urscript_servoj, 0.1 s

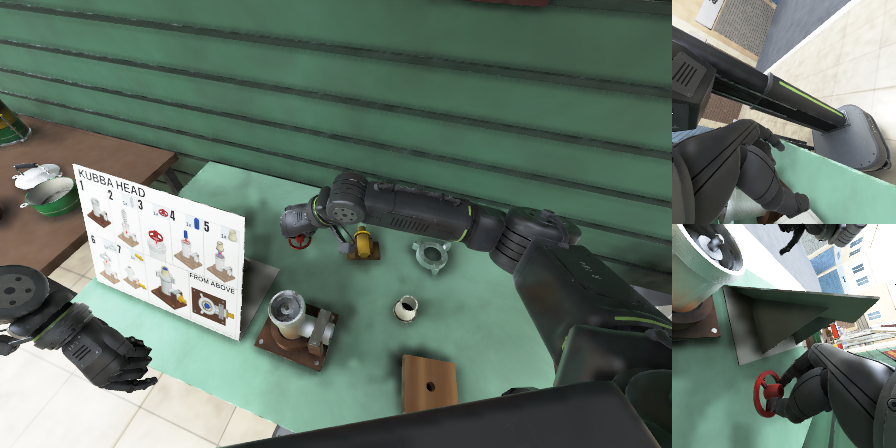R joints 59 31 -75 105 57 -51 -24, 495 24 133, 38 1 -92, 2 100 2, 6, tips 13 26 104, 14 50 105, 5 38 53, -8 34 48, -18 34 43. L joints 58 92 -83 124 119 -74 -133, 267 296 134, 17 -28 -95, 85 53 -1, 41, tips 12 -3 104, 13 -75 105, 5 -37 62, -8 -34 55, -18 -33 50. Torso joints 766. Base. Head -8 52. Camera 128 -9 630, 61 -9 -79, -14 -99 0
servoj([1.0281, 0.5348, -1.3157, 1.8390, 1.0015, -0.8967, -0.4228]) # right
rq_move(236) # right
set_thumb([0.013, 0.026, 0.104]) # right
set_index([0.014, 0.050, 0.105]) # right
set_middle([0.005, 0.038, 0.053]) # right
set_ring([-0.008, 0.034, 0.048]) # right
set_little([-0.018, 0.034, 0.043]) # right
servoj([1.0091, 1.6026, -1.4543, 2.1719, 2.0774, -1.2832, -2.3280]) # left
rq_move(126) # left
set_thumb([0.012, -0.003, 0.104]) # left
set_index([0.013, -0.075, 0.105]) # left
set_middle([0.005, -0.037, 0.062]) # left
set_ring([-0.008, -0.034, 0.055]) # left
set_little([-0.018, -0.033, 0.050]) # left
set_torso([0.766])
set_base([0.000, 0.000, 0.0000])
set_head([-0.1428, 0.9019])

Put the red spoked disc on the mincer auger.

servoj([1.0949, 0.5829, -1.3379, 2.0354, 1.1583, -0.9530, -0.5228]) # right
rq_move(255) # right
set_thumb([0.014, 0.037, 0.101]) # right
set_index([0.015, 0.040, 0.101]) # right
set_ring([-0.009, 0.035, 0.047]) # right
set_little([-0.018, 0.035, 0.042]) # right
servoj([1.0100, 1.6034, -1.4533, 2.1726, 2.0777, -1.2844, -2.3268]) # left
rq_move(124) # left
set_thumb([0.013, -0.003, 0.104]) # left
